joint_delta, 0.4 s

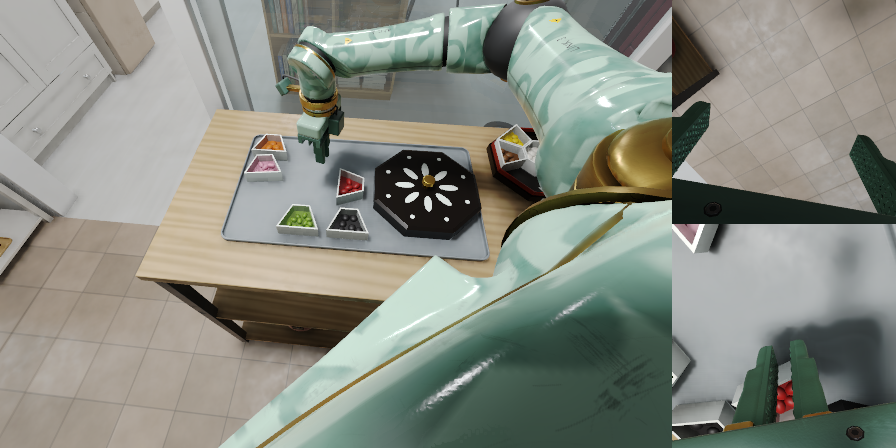R joints 87 54 -94 90 -125 91 -17, 518 -329 78, -1 0 -100, 47 -88 0, 12. L joints 16 85 -20 130 108 -100 72, 342 384 121, 0 0 -100, 0 100 0, 110. Torso joints 288. Base. Camera 139 -45 549, 40 -34 -85, -65 -76 0

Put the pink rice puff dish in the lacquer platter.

R521314485335523507334500 L500501500501500501500500 B500500500
